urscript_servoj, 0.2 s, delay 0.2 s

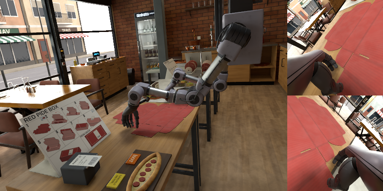R joints 4 7 108 7 -85 -4, 460 -311 834, -17 -7 -98, 98 9 -17, 45, tips 15 17 124, 23 77 125, 5 77 126, -13 77 122, -34 78 109. L joints 29 -5 76 8 -80 -35, 598 201 834, -11 14 -98, -81 57 17, 45, tips 15 -17 124, 23 -77 125, 5 -77 126, -13 -77 122, -34 -78 109. Torso joints 472. Base. Camera 145 1269 1339, 32 -91 -27, -95 -30 -11
servoj([0.0653, 0.1301, 1.8896, 0.1164, -1.4794, -0.0703]) # right
rq_move(136) # right
set_thumb([0.015, 0.017, 0.124]) # right
set_index([0.023, 0.077, 0.125]) # right
set_middle([0.005, 0.077, 0.126]) # right
set_ring([-0.013, 0.077, 0.122]) # right
set_little([-0.034, 0.078, 0.109]) # right
servoj([0.5063, -0.0874, 1.3193, 0.1455, -1.4040, -0.6034]) # left
rq_move(135) # left
set_thumb([0.015, -0.017, 0.124]) # left
set_index([0.023, -0.077, 0.125]) # left
set_middle([0.005, -0.077, 0.126]) # left
set_ring([-0.013, -0.077, 0.122]) # left
set_little([-0.034, -0.078, 0.109]) # left
set_torso([0.472])
set_base([0.000, 0.000, 0.0000])

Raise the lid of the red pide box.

servoj([0.0590, 0.1287, 1.8794, 0.1145, -1.4609, -0.0715]) # right
set_ring([-0.014, 0.077, 0.122]) # right
set_little([-0.035, 0.077, 0.109]) # right
servoj([0.5009, -0.0856, 1.3105, 0.1470, -1.3879, -0.6064]) # left
set_thumb([0.015, -0.016, 0.124]) # left
set_ring([-0.014, -0.077, 0.122]) # left
set_little([-0.035, -0.077, 0.109]) # left
set_base([0.000, 0.000, -0.0001])
